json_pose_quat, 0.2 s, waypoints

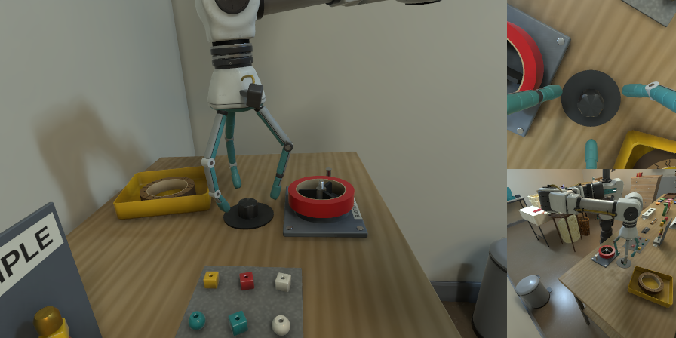R 539 -35 45, -1 0 -100, 80 61 -1, 83, tips 0 -47 199, 42 24 200, -42 24 200. Base. Camera 184 258 270, 70 -62 -37, -68 -73 -8
{"arm": {"position": [0.539, -0.035, 0.045], "rotation": [0.002, -0.444, -0.896, 0.002], "gripper": 0.083, "thumb": [0.000, -0.047, 0.199], "index": [0.042, 0.024, 0.200], "middle": [-0.042, 0.024, 0.200]}, "base": [0.000, 0.000, 0.000]}

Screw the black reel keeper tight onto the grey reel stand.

{"arm": {"position": [0.539, -0.035, 0.024], "gripper": 0.062, "thumb": [0.000, -0.035, 0.199], "index": [0.032, 0.018, 0.200], "middle": [-0.032, 0.018, 0.200]}}
